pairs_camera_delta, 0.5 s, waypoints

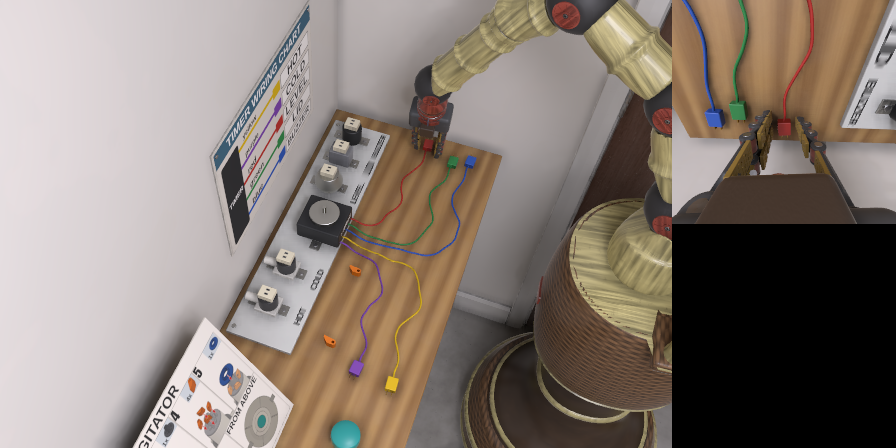R 223 -192 1790, 7 35 93, -96 -22 15, 38. Camera 1385, 0 -57 -82

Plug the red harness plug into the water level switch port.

position x=+0 y=+1 z=+1 rotation rx=-0.1 ry=-0.2 rz=-0.4 grip=-38
